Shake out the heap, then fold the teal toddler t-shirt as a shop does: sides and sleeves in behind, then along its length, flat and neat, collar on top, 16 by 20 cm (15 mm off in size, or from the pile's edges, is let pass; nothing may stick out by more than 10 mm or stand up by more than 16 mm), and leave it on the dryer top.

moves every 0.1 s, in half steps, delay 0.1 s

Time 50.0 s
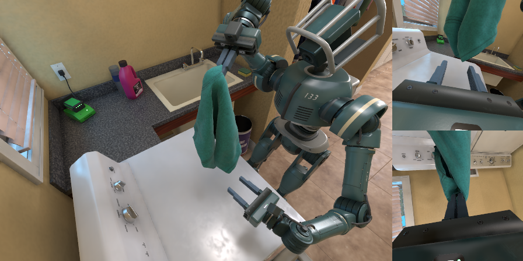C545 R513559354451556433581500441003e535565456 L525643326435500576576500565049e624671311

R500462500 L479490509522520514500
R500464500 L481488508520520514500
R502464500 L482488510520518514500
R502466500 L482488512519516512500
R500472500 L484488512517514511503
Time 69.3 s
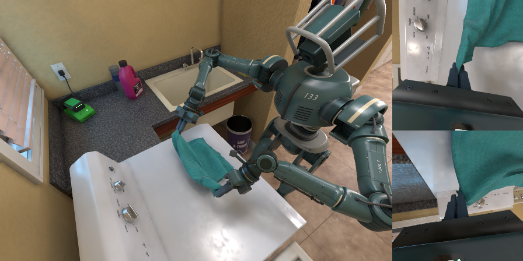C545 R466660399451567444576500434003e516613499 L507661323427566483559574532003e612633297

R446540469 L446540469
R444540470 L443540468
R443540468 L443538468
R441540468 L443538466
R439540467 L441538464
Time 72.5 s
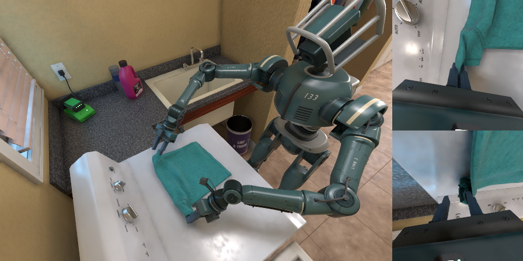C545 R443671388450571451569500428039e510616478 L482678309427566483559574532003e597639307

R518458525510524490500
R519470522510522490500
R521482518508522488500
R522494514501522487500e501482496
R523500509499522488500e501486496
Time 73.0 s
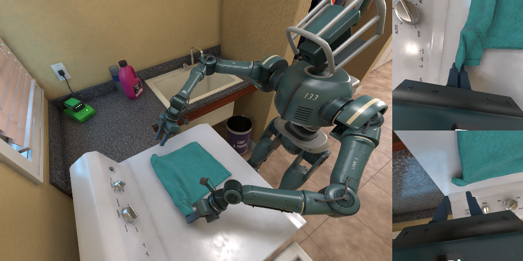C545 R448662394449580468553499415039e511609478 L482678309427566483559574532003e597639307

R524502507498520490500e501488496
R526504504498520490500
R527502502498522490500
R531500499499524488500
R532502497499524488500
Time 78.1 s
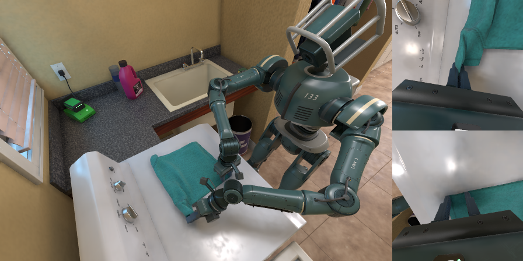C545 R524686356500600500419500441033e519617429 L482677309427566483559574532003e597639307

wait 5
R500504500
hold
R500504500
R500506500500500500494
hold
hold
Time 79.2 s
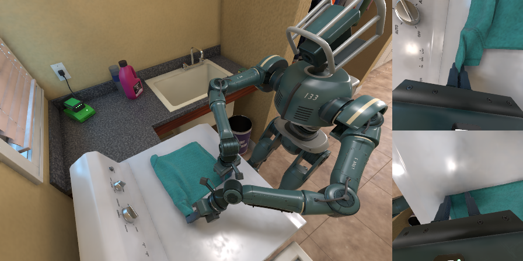C545 R524686356500600500419500441028e519617429 L482678309427566483559574532003e597639307

R500508500
R500508500500500500495
R500506500
hold
hold
R500508500500500500495
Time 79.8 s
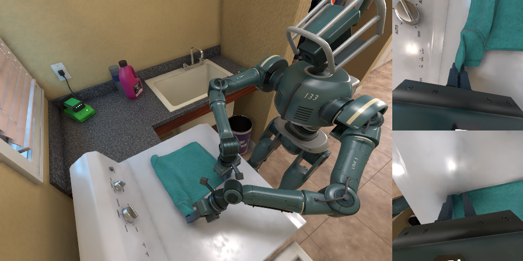C545 R524686356500600500419500441023e519617429 L482678309427566483559574532003e597639307

hold
R500506500
hold
R500506500500500500494
hold
hold
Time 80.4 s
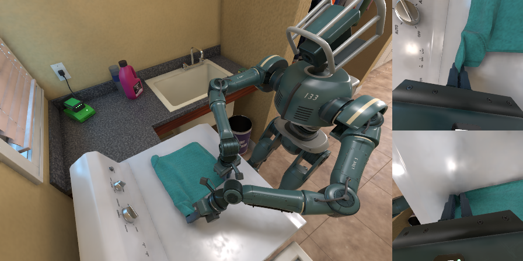C545 R524686356500600500419500441012e519617429 L482678309427566483559574532003e597639307

hold
R500508500500500500497
R500508500500500500497
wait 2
R500506500500500500497
hold
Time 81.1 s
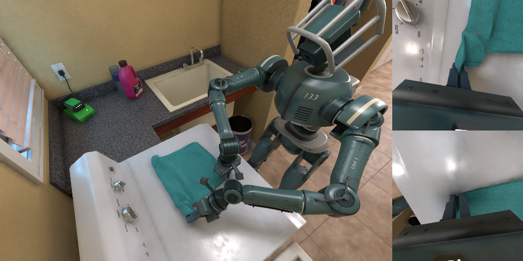C545 R524686356500600500419500441005e519617429 L482677309427566483559574532003e597639307

R498508500500500500504
hold
R500506500500500498495
R500506502
hold
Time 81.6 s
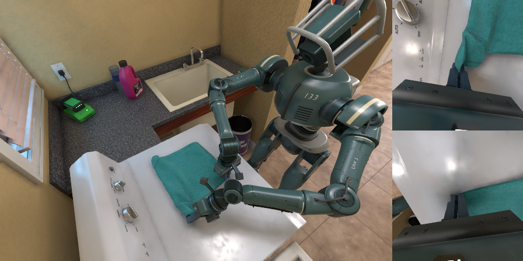C545 R524686356500600500419500441002e519617430 L482678309427566483559574532003e597639307

R500508500
hold
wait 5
R500504502 L500498500
R500494502e498490500 L500490500e500488500
R500478500e500474500 L500472498e500472500
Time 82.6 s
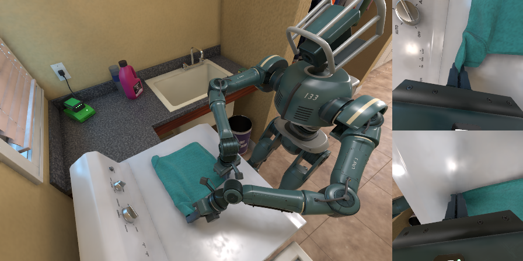C545 R524685356500600500419500441002e519616430 L482677309427566483559574532003e597638307

R500460500e500460500 L500456500e500458500
R500448500e500452500 L500448500e500452500
R500446500e500450500 L500446500e500450500
R500450500e500452500 L500450500e500452500
R500456500e500454500 L500456500e500454500
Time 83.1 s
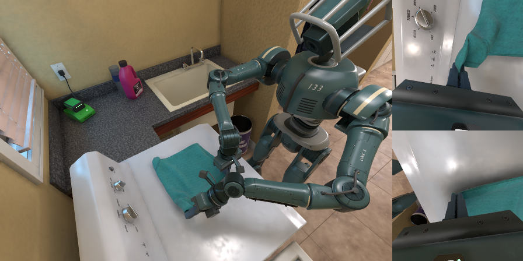C545 R524672356500600500419500441002e519604430 L482663309427566483559574532003e597626307

R500462500e500458500 L500462500e500458500
R500474500e500468498 L500474498e500468502
hold
hold
hold
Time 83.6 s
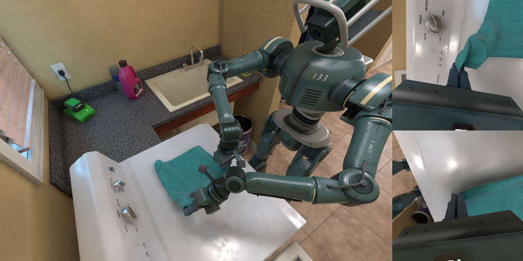C545 R524667356500600500419500441002e519597430 L482658309427566483559574532003e597619307

hold
hold
hold
R492484510499490504500 L505484503502496500500
R486470520499480506500 L510468506504490499500
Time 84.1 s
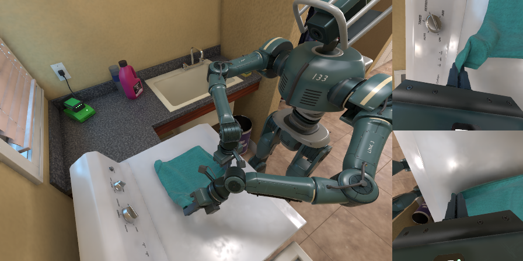C545 R523666357499600500421499439002e519596431 L483657309427566482559574534003e597619307

R483462522499478506500 L512460508504488499500
R483462522499478504500 L514462507502488500500
R483464522499478504500 L514462507502488500500
R483462522499478506500 L514462509503488497500
R480462521499478506500 L512460509503488497500
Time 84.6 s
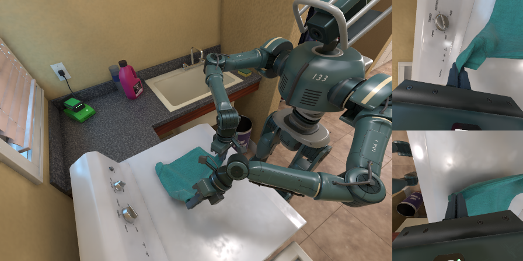C545 R519656363494600498435495424002e516590438 L486646311430568476555572542003e598614306

R480462521499478506500 L512460509504488499500
R482462521499478506500 L514460509504488499500
R482460521499478506500 L514458509504488499500
R482462521499478506500 L515458511504488499500
R482462521499478506500 L515458511504488499500
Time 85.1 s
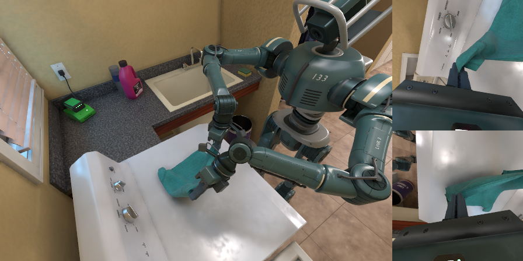C545 R514645369489599495453490412002e514584446 L490635314434569471551570551003e597610305

R482460521499478506500 L515460511506488499500
R482460519499478506500 L515458511506488499500
R482460519501478506500 L515458513503486497500
R482460519501480506500 L515456513503486497500
R482460519500480508500 L515456513506488501500
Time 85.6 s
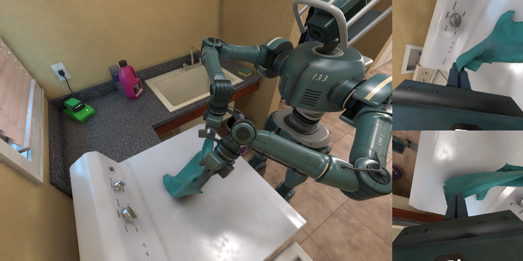C545 R509634374484598492472488405002e513580453 L495624317439572467545566560003e595604306

R480460519500480510500 L515456513509490502500
R480458519503480512500 L516458515509490502500
R480458519503480512500 L516456517509490502500
R480458519503480512500 L516454515509488502500
R480458519503482512500 L516454515509488502500
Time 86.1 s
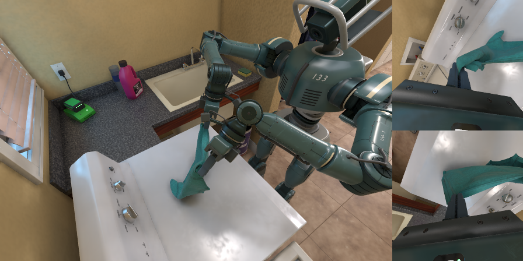C545 R503623379476597490492487401002e514575460 L499612321441573466538562569003e594598307

R479458517501482512500 L516454517509490502500
R479458517501480512500 L516454517509490502500
R479456517503480514500 L517454519511488502500
R479456517503480514500 L515452519511488504500
R477456518503480512500 L517452519509488504500
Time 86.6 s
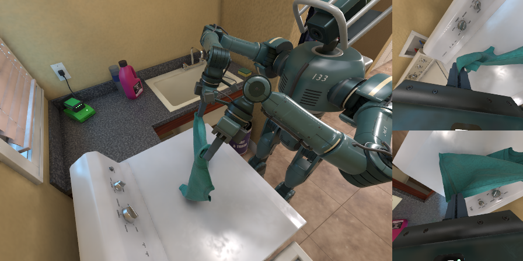C545 R498611384467593486511489401002e515571466 L503599326443575467529556578003e592592309

R477456516503480512500 L517452519509488502500
R479456515501482512500 L517452521511490502500
R479456515501482512500e509482522 L517450521511490502500
R479454515503480512500 L517450521509488502500e499460513
R479454515503480512500 L518450523509488502500e507450511
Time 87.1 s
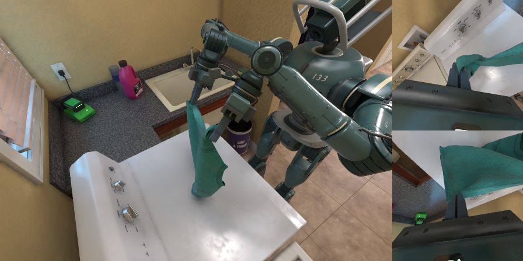C545 R492599388460590481530493405002e517567472 L508586331444577468519549585003e591584312

R479454515503480514500 L519450520511488504500e512444509
R479454515501480514500 L519450520511488504500e515438513
R479454515501482512500 L519448520511488504500e516442515
R480458513503482512500 L518452523511488502500e512450518
R487474507 L509472514e507470513
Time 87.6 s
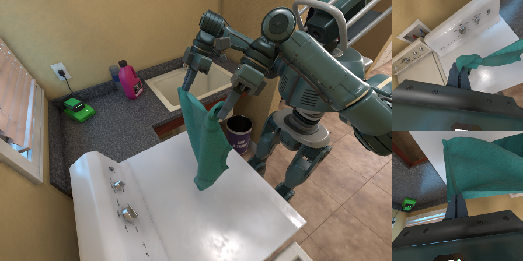C545 R486587392454585475547500412002e519565477 L513572337446579470508540591003e594569316

R494490501500496502500 L503490503
hold
hold
L500500502500500502500
hold
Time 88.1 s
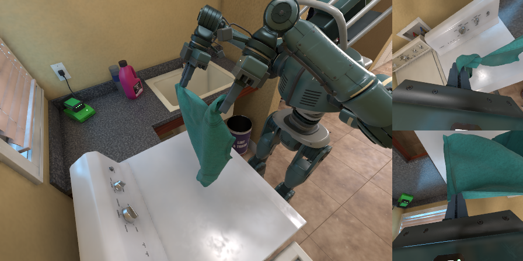C545 R486586392453585474549500413002e519564477 L514571338446579470507540591003e595567316

hold
hold
hold
hold
hold
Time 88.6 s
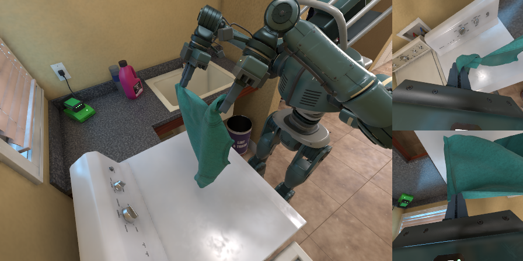C545 R486586392453585474549500413002e519565477 L514571338446579470507540592003e595568316

hold
hold
hold
hold
hold
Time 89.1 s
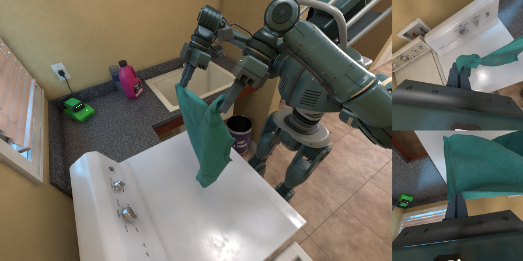C545 R486586392453585474549500413002e519565477 L514571338446579470507540592003e595568316

hold
hold
hold
hold
hold
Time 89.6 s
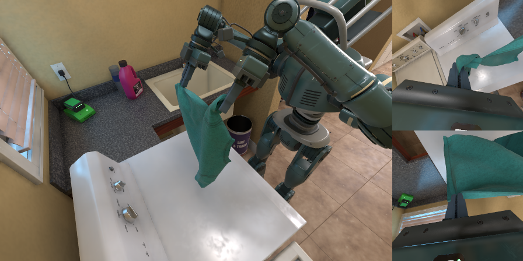C545 R486586392453585474549500413002e519565477 L514571338446579470507540592003e595568316

hold
hold
hold
hold
hold
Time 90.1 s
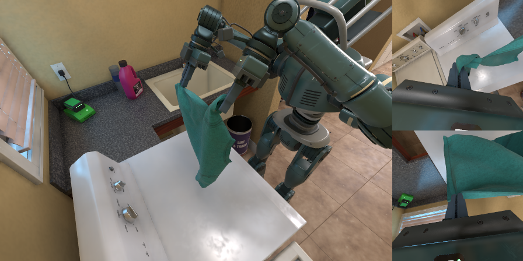C545 R486586392453585474549500413002e519565477 L514571338446579470507540592003e595568316

hold
hold
R498494500 L498494498
R488462494 L488462492
R476424487 L476424487
R476400485 L476396485
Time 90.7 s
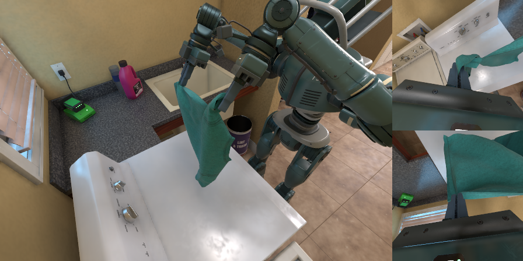C545 R484580391454585474549500413002e520562473 L512565337446579470507540592003e593563321

R481398490 L481394488
R490434494 L490432494
R498484500 L500484498
R510544506 L511544504
R524588513 L523588511
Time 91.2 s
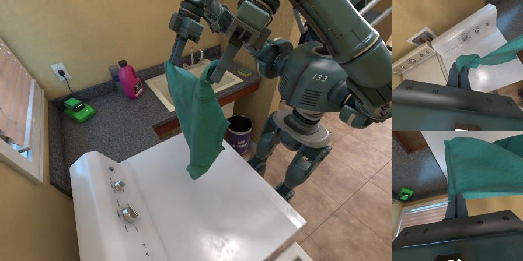C545 R481565390453584474549500413002e523557468 L509550335446579470507540591003e592557328

R531606518 L531606518e526550424
R533604519 L533606519e531542438
R525574513 L524576515e520526463
R510532506 L510532506e507512486
R491476496 L493474495
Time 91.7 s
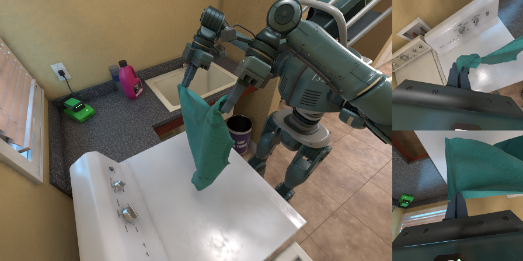C545 R488588393453584474549500413002e518566479 L516573339446578470507540591003e598566314

R477428489 L478428486
R472400484 L472400484
R471396482e527452447 L469396482
R474410485 L474408485
R484450493 L486448491
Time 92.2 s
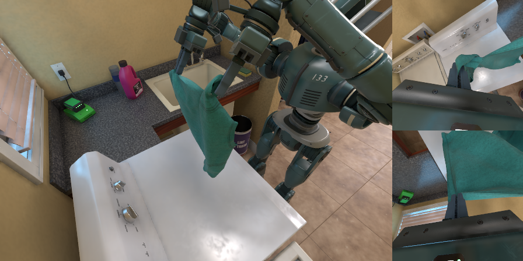C545 R481567390454585474549500413002e523556467 L510552335446579471508539592003e593554330

R498498500 L500496498
R514550507 L512550508
R525588513 L525588513
R530602516 L530604516
R531600518 L531604518
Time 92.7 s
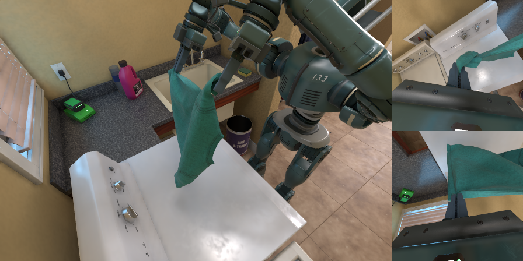C545 R484576391453584474549500413002e520562475 L512561337446578470507540591003e596562319

R524572513 L524574513
R510530506 L510530506
R496498499 L496496499
R486484493 L486484493
R486484493 L486484493
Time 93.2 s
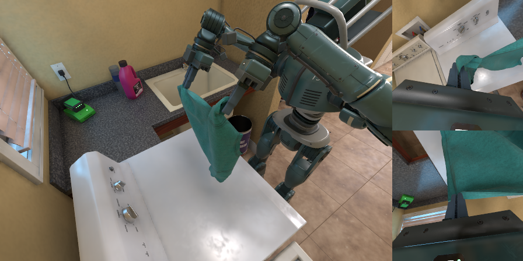C545 R487588393454585474549500413002e519565478 L515572338446579470507540591003e597566315

R493492495
hold
hold
hold
hold
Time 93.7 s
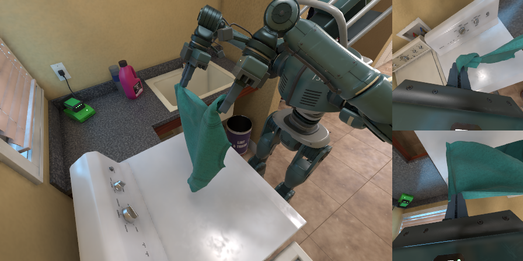C545 R486586392453585474549500413002e519565477 L514571338446579470507540591003e597565316

hold
hold
hold
hold
hold
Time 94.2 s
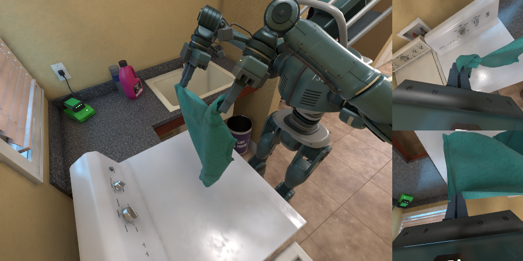C545 R486586392453585474549500413002e519565477 L514571338446579470507540591003e597565316

hold
hold
hold
hold
hold
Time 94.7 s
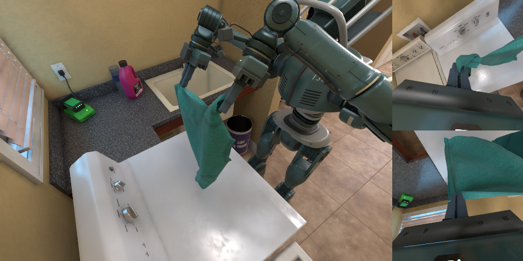C545 R486586392453585474549500413002e519565477 L514571338446579470507540591003e597565316

hold
hold
hold
hold
hold
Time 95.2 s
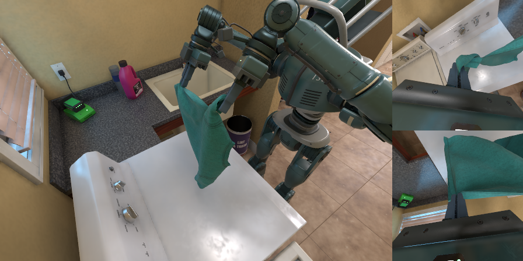C545 R486586392453585474549500413002e519565477 L514571338446579470507540591003e597565316

hold
hold
hold
hold
hold
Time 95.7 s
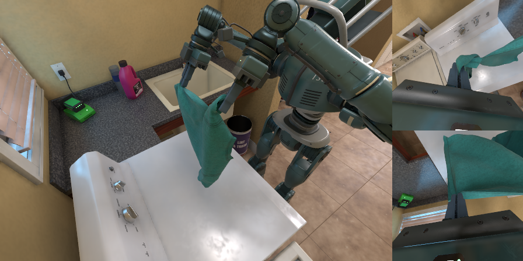C545 R486586392453585474549500413002e519565477 L514571338446579470507540591003e597565316

hold
hold
hold
hold
hold
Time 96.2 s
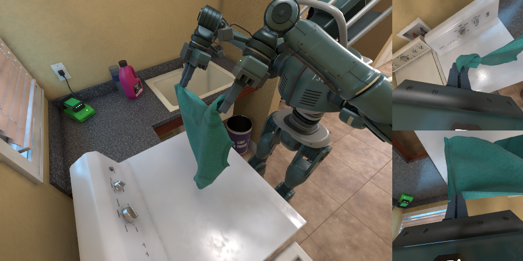C545 R486586392453585474549500413002e519565477 L514571338446579470507540591003e597565316

hold
hold
hold
hold
hold
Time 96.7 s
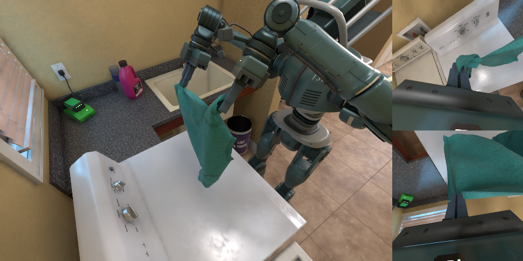C545 R486586392453585474549500413002e519565477 L514571338446579470507540591003e597565316

hold
hold
hold
hold
hold
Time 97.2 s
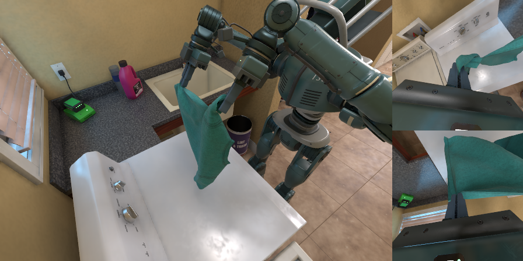C545 R486586392453585474549500413002e519565477 L514571338446579470507540591003e597565316

hold
hold
hold
hold
hold
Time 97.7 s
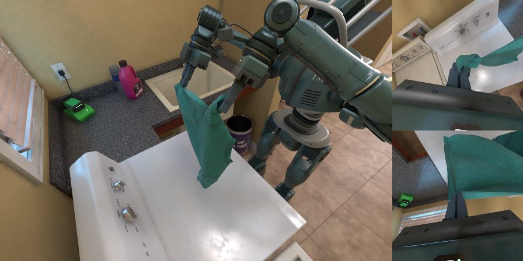C545 R486586392453585474549500413002e519565477 L514571338446579470507540591003e597565316

hold
hold
hold
hold
hold
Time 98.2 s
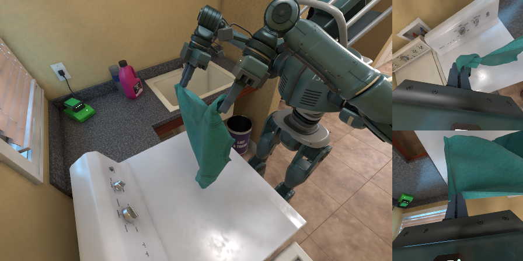C545 R486586392453585474549500413002e519565477 L514571338446579470507540591003e597565316

hold
hold
hold
hold
hold
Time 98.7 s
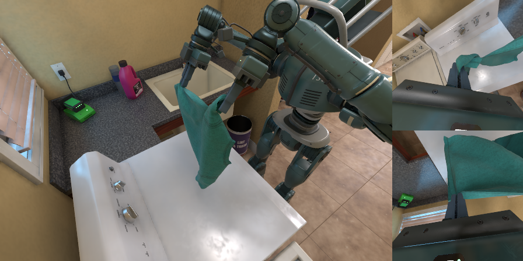C545 R486586392453585474549500413002e519565477 L514571338446579470507540591003e597565316

hold
hold
hold
hold
hold
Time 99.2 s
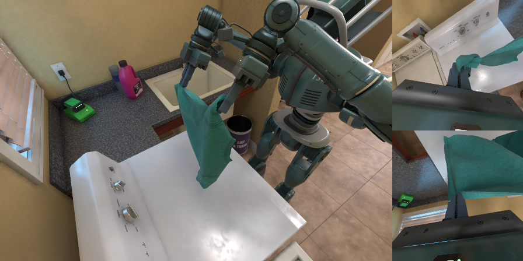C545 R486586392453585474549500413002e519565477 L514571338446579470507540591003e597565316

hold
hold
hold
hold
hold
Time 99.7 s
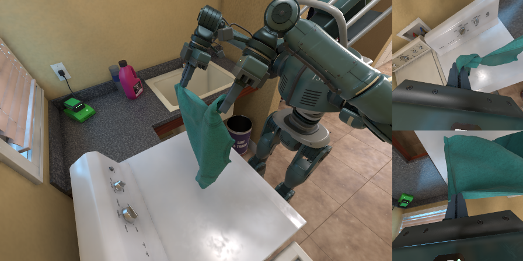C545 R486586392453585474549500413002e519565477 L514571338446579470507540591003e597565316

hold
R470500484499500504500 L469500482500498502500
R441500468495500507500 L439500465499498504500
R429504461496500509500 L427504459499498504500
R432502464496500509500 L431506460497498507500
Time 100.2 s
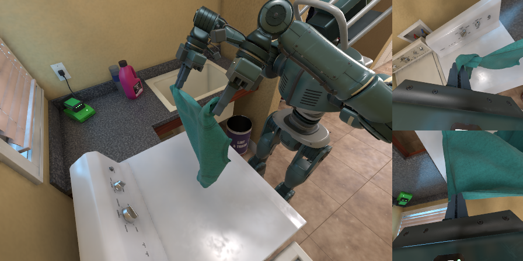C545 R478586388451583473548500412002e518566471 L505571333445578469506540591003e592566320

R439500467494500510500 L439504467497498507500
R444500470494500510500 L444504470497500507500
R446504471496500509500 L446508469497498507500
R449506473496498509500 L450510470497498507500
R453506476495498507500 L455510473497498507500
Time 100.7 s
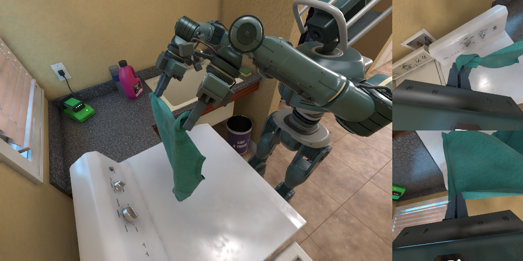C545 R461587380445577470548500412002e516569462 L489573324442574467502542591003e585568327

R458506479495500507500 L458510477499498506500
R464506479495500507500 L463512480499498506500
R465510481497500507500 L467514481497498507500
R469508482497500507500 L469514482497498507500
R472508486497500507500 L472514486499498506500
